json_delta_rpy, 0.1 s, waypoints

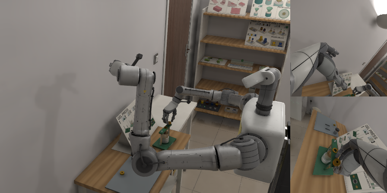R 629 -520 157, 0 -1 -100, 52 85 -1, 32, tips 15 27 134, 26 75 135, 6 75 135, -11 43 71. L 652 108 767, -4 -89 -45, -98 13 -16, 104, tips 9 10 133, 25 -112 135, 7 -113 135, -11 -113 131. Base. Camera 101 1242 1252, 34 -83 -44, -92 -39 3

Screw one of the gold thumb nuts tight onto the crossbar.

{"right": {"position": {"x": 2.5, "y": 3.7, "z": 2.0}, "rotation": {"roll": 0.8, "pitch": 0.3, "yaw": 42.6}, "grip": 0.30, "thumb": {"thumb_x": -0.3, "thumb_y": 0.0, "thumb_z": 0.0}, "middle": {"middle_x": 0.0, "middle_y": 1.0, "middle_z": 0.0}, "ring": {"ring_x": -0.1, "ring_y": -0.2, "ring_z": 0.6}}, "left": {"position": {"x": 1.8, "y": 0.9, "z": 0.0}, "rotation": {"roll": -0.1, "pitch": 0.0, "yaw": -0.1}}}
